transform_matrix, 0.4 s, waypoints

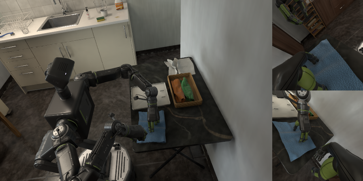R 406 -185 138, 1 0 -100, 91 42 1, 25, tips 15 27 125, 23 66 125, 6 66 125, -10 40 66, -21 39 59. L 481 -5 20, 0 0 -100, 6 100 0, 77, tips 15 -3 126, 23 -95 126, 6 -94 125, -10 -40 64, -21 -39 58. Base. Camera 529 -786 1029, -10 74 -66, 99 0 -15
right matrix: -0.422 0.907 0.005 0.406 0.907 0.422 0.003 -0.185 0.000 0.006 -1.000 0.138; gripper: 0.025; thumb: 0.015 0.027 0.125; index: 0.023 0.066 0.125; middle: 0.006 0.066 0.125; ring: -0.010 0.040 0.066; little: -0.021 0.039 0.059
left matrix: -0.998 0.055 -0.004 0.481 0.055 0.998 0.002 -0.005 0.004 0.002 -1.000 0.020; gripper: 0.077; thumb: 0.015 -0.003 0.126; index: 0.023 -0.095 0.126; middle: 0.006 -0.094 0.125; ring: -0.010 -0.040 0.064; little: -0.021 -0.039 0.058
base: 0.000 0.000 0.000

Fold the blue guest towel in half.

right matrix: -0.422 0.907 0.005 0.407 0.907 0.422 0.002 -0.185 0.000 0.005 -1.000 0.137; gripper: 0.024; index: 0.024 0.067 0.126; middle: 0.006 0.067 0.125
left matrix: -0.998 0.056 -0.005 0.480 0.056 0.998 0.008 -0.005 0.006 0.007 -1.000 0.017; gripper: 0.070; thumb: 0.015 -0.005 0.125; index: 0.023 -0.093 0.126; middle: 0.006 -0.090 0.125; ring: -0.010 -0.040 0.060; little: -0.020 -0.040 0.055
